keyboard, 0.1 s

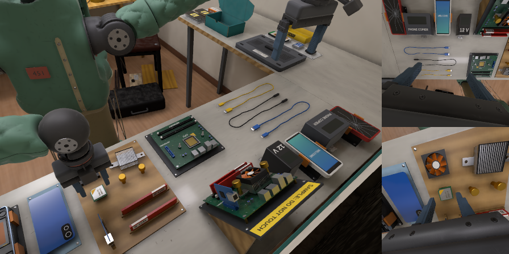R -234 536 303, 0 100 0, 82 0 57, 50. L 281 278 560, 0 100 0, -92 0 -39, 110. Camera 583, 2 71 70, 100 -3 0

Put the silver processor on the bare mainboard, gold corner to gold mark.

R> f6
